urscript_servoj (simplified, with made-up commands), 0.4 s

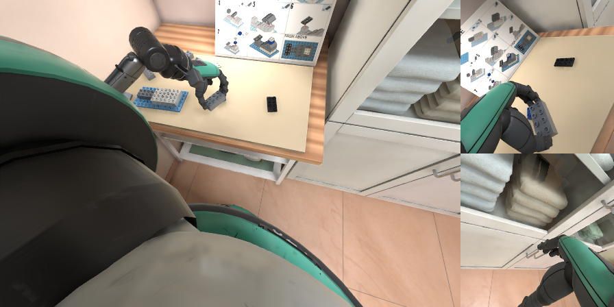R joints 97 80 -97 111 -121 58 -129, 527 -359 115, -1 0 -100, 99 -17 -1, 96, tips 15 -12 123, 21 106 124, 4 106 125, -13 107 122, -28 104 102. L joints -23 49 29 139 53 -73 13, 378 316 88, 0 -3 -100, -99 17 -1, 57, tips 15 -9 125, 24 -81 125, 6 -81 125, -10 -42 56, -22 -42 51. Torso joints 235. Base. Camera 112 39 466, 32 30 -90, 56 -82 -8
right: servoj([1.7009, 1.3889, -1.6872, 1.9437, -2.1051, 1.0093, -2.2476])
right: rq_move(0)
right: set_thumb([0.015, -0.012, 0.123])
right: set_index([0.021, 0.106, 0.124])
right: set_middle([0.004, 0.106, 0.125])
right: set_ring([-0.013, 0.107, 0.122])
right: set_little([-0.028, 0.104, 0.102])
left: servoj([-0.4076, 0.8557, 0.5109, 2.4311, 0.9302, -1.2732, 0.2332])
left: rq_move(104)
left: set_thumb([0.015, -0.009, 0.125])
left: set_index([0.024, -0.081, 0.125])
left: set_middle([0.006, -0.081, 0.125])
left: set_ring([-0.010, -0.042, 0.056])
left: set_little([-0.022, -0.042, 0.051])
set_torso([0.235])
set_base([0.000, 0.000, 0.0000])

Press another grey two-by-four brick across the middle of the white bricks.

right: servoj([1.7010, 1.3888, -1.6873, 1.9442, -2.1061, 1.0100, -2.2469])
left: servoj([-0.5085, 0.7038, 0.7640, 2.3476, 0.9288, -1.3117, 0.1886])
left: rq_move(142)
left: set_thumb([0.019, -0.054, 0.112])
left: set_index([0.022, -0.057, 0.120])
left: set_middle([0.005, -0.059, 0.118])
left: set_little([-0.021, -0.041, 0.051])
set_base([0.000, 0.000, 0.0002])
